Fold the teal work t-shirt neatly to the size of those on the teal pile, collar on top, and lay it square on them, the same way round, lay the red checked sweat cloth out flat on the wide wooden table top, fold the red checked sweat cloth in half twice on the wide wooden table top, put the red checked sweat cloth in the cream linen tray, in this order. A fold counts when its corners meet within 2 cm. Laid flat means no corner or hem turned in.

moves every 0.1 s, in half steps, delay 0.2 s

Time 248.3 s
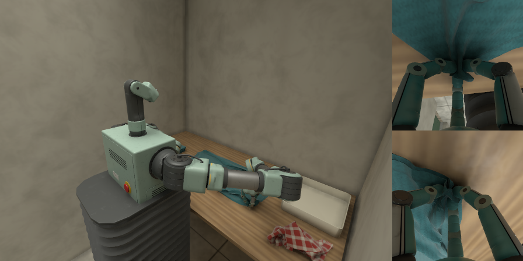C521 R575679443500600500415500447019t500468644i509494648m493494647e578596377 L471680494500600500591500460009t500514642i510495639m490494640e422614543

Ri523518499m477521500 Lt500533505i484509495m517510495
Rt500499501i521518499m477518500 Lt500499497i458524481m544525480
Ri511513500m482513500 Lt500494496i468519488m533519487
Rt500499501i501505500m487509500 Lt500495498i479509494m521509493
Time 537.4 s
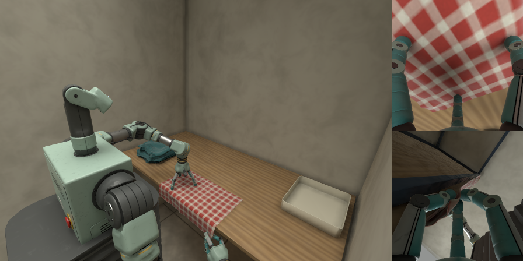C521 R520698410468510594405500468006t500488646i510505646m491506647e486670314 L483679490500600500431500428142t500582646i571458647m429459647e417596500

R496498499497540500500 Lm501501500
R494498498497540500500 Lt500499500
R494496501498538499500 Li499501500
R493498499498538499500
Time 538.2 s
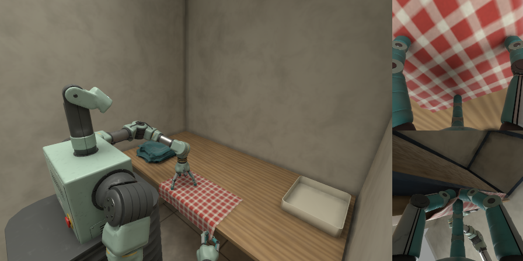C521 R519698410512513598401499512006t500488646i510505646m491506647e457675314 L483679490500600500431500428142t500582646i571459646m429459646e417596500

R496496499498530499500
R496498499498524499500
R497498500498518499500e467498512 Li499500501
Lm501501501
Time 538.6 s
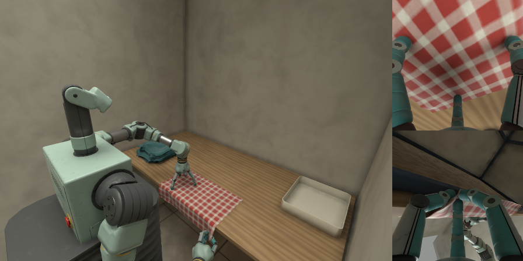C521 R519698410531515594405500531006t500488646i509505646m491506647e444675318 L483679490500600500431500428142t500582646i571459646m429459646e418597500

Lt500498500i499500501
R500498497500502500500
Lt500499501
hold
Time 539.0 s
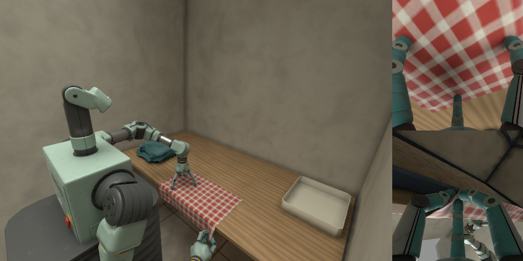C521 R519698410536515592407500537006t500488646i509505646m491506647e440675320 L483679490500600500431500428142t500581646i571459647m429459647e418597500

hold
hold
R498498496
R499498492 Li500500501
R499498489
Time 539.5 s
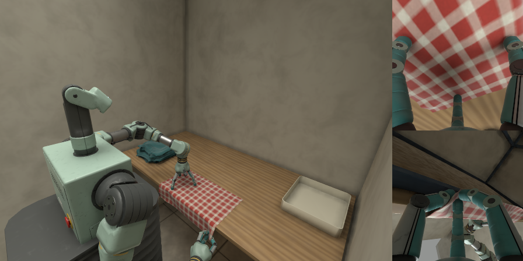C521 R519698410537515592407500537006t500488646i509505646m491506647e439674320 L483679490500600500431500428142t500581647i571459647m429459647e418596500

R499496486 Lt500500499i500499500
R500496484 Li499500500
R500496484
R500496484 Li499500500m500500501
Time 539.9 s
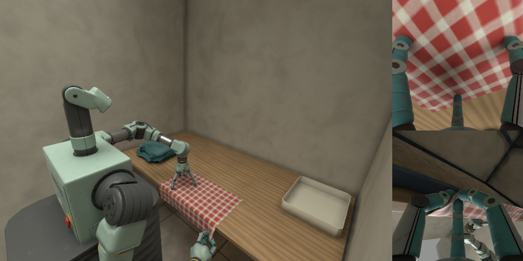C521 R519698409537515592407500537006t500488646i509505646m491506647e439674319 L483679490500600500431500428142t500581647i571459647m429459647e418596500

R498496483
R498496483 Lt500500501i499500500
R498496483 Lm501501500
R499496486
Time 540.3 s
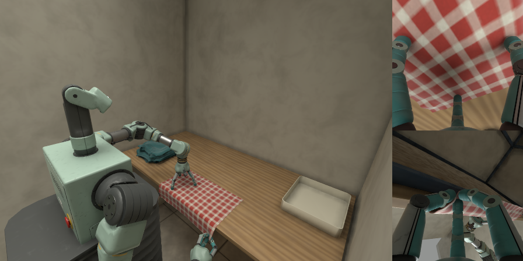C521 R519697406537515592407500537006t500488646i510505646m491506647e439674317 L483679490500600500431500428142t500582646i571459647m428459647e418597500

R499496486
R499496486 Lm501501500
R499498489 Lm502501500
R500498490m499500500
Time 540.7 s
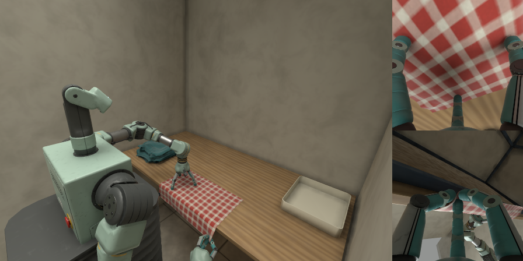C521 R519697404537515592407500537006t500488646i509505646m491506647e438673315 L483679490500600500431500428142t500582647i571459646m428459647e418596500

R500498490t500499501i502501500m498500500
R500496487t500496501i504502501m496502500 Li498500500
R499492482t500494500i506504500m494503500
R500490477t500496500i504502500
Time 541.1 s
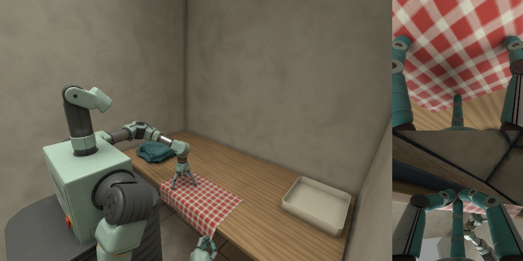C521 R519697402537515592407500537009t500487647i510506646m490506647e438672314 L483679490500600500431500428142t500582647i571459646m429459646e418597500

R503490474t500495500i505503500m494503500 Lt500500499m501500501
R503490474t500496500i504502500 Li499500501
R502492478t500495500i505503500m496502500
R501492483m497502500
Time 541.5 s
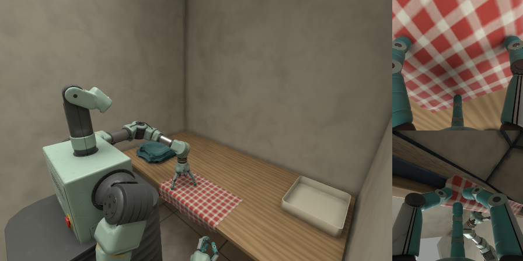C521 R520696398537515592407500537022t500481647i516509647m484509647e438671311 L483679490500600500431500428142t500582646i571459646m429459646e418597500

Lt500500501
hold
hold
hold
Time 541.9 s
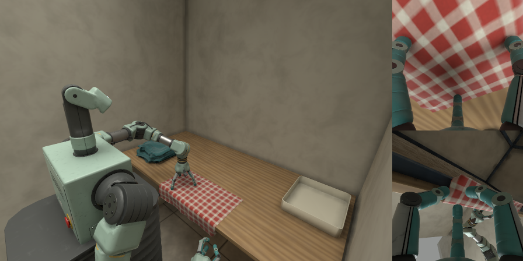C521 R520695396537515592407500537030t500477647i520512646m480511647e438670309 L483679490500600500431500428142t500582646i571459647m429459647e418597500

hold
Li500500501
Lt500499500m500500501
Lm500500501
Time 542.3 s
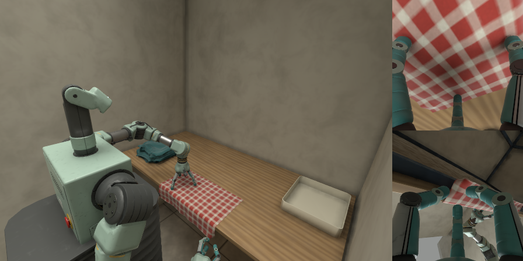C521 R520695396537515592407500537030t500477647i520512647m480512647e438670308 L483679490500600500431500428142t500582647i571459647m429459647e418597500

Li499501500m501500500
Lm501500500
hold
Li499501500m501501500
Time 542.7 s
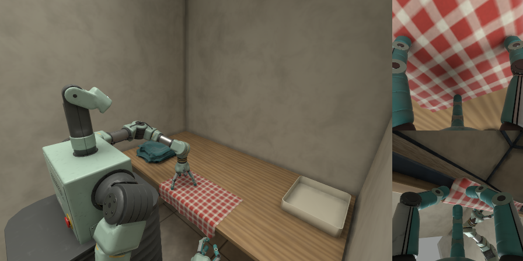C521 R520695396537515592407500537030t500477647i520512647m480512647e438670309 L483679490500600500431500428142t500582647i571459647m429459647e418596500

hold
hold
hold
Li498501500
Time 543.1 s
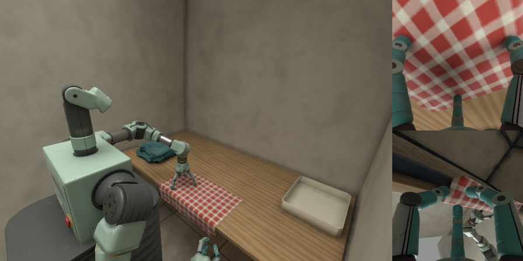C521 R520695396537515592407500537030t500477647i520512647m480512647e438670309 L483679490500600500431500428142t500582646i572459646m429459646e418597500

hold
hold
Li499500501
Lt500499500m502501501
